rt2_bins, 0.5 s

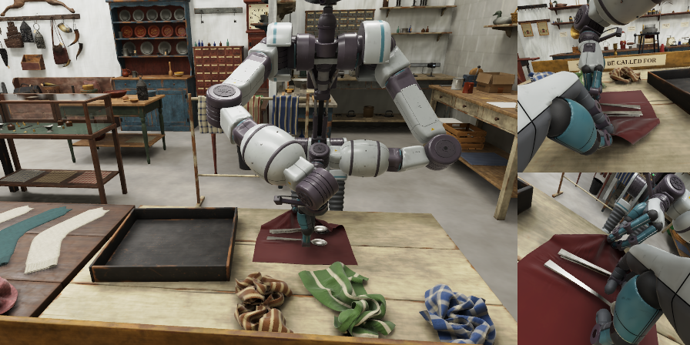R 649 -73 826, 0 0 -100, -100 3 0, 16, tips 24 33 133, 26 84 135, 8 55 92. L 475 -98 841, 43 -42 -80, -90 -28 -34, 0, tips 20 -49 154, 30 -63 155, 6 -61 154. Base. Camera 1575 -107 1402, -93 -11 -36, -11 99 -2

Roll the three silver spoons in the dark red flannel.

0 121 126 124 128 128 128 227 128 128 128 128 125 127 128 128 128 128 128 128 128 128 128 255 128 128 128 128 128 128 128 128 128 128 128 128
